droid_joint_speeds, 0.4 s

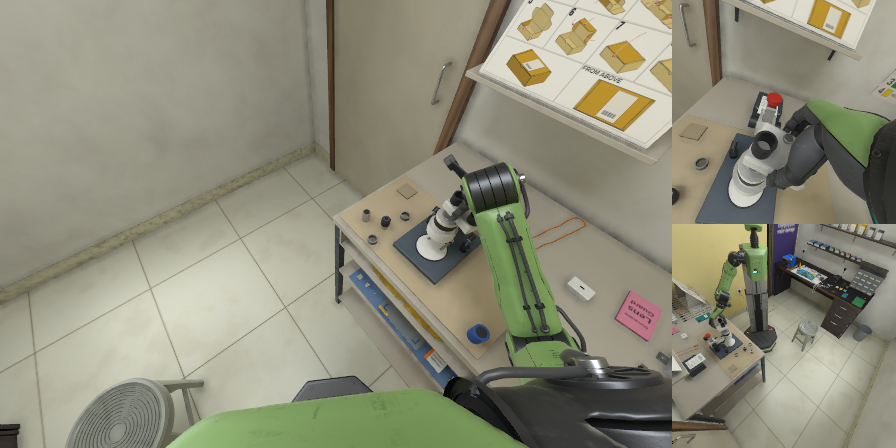R joints 13 32 122 -110 74, 481 -362 240, 22 7 -97, 35 -94 1, 64, tips 15 7 125, 20 85 125, 4 86 125, -13 86 122. Torso joints 838. Base. Camera 123 -8 742, 57 -6 -82, -11 -99 0

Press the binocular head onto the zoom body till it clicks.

[0.11, -0.14, -0.14, 0.13, -0.53, 0.49, 0.000, 0.000, 0.000, 0.000, 0.000, 0.000, 0.000, 0.000, 0.000, 0.000, 0.000, 0.000, 0.000, 0.000, 0.000, 0.000]
